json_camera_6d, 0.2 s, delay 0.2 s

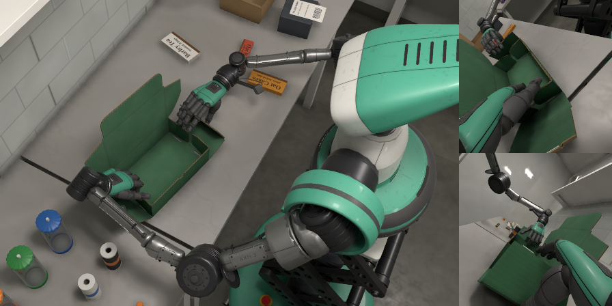R -94 -80 1509, -45 83 33, -40 14 -90, 96, tips 15 -14 122, 21 106 124, 4 106 125, -13 107 121, -28 104 102. L -290 133 1370, -19 58 79, -62 56 -56, 0, tips 65 -96 80, 23 -80 105, 5 -84 111, -13 -78 106, -32 -69 91. Base. Camera 1321, 6 -52 -85
{"right": {"position": [-0.094, -0.080, 1.509], "rotation": [0.798, 0.539, -0.269, -0.403, 0.145, -0.904], "gripper": 0.096, "thumb": [0.015, -0.014, 0.122], "index": [0.021, 0.106, 0.124], "middle": [0.004, 0.106, 0.125], "ring": [-0.013, 0.107, 0.121], "little": [-0.028, 0.104, 0.102]}, "left": {"position": [-0.290, 0.133, 1.370], "rotation": [0.764, 0.596, -0.247, -0.616, 0.558, -0.556], "gripper": 0.000, "thumb": [0.065, -0.096, 0.080], "index": [0.023, -0.080, 0.105], "middle": [0.005, -0.084, 0.111], "ring": [-0.013, -0.078, 0.106], "little": [-0.032, -0.069, 0.091]}, "base": [0.000, 0.000, 0.000]}

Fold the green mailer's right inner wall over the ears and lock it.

{"right": {"position": [-0.099, -0.082, 1.498], "rotation": [0.798, 0.538, -0.272, -0.405, 0.144, -0.903], "gripper": 0.096, "thumb": [0.015, -0.011, 0.123], "index": [0.021, 0.106, 0.124], "middle": [0.004, 0.107, 0.125], "ring": [-0.013, 0.107, 0.121], "little": [-0.028, 0.104, 0.103]}, "left": {"position": [-0.293, 0.138, 1.378], "rotation": [0.772, 0.582, -0.256, -0.605, 0.548, -0.577], "gripper": 0.000, "thumb": [0.065, -0.096, 0.080], "index": [0.023, -0.080, 0.105], "middle": [0.003, -0.086, 0.113], "ring": [-0.014, -0.080, 0.107], "little": [-0.032, -0.070, 0.092]}, "base": [0.000, 0.000, 0.000]}
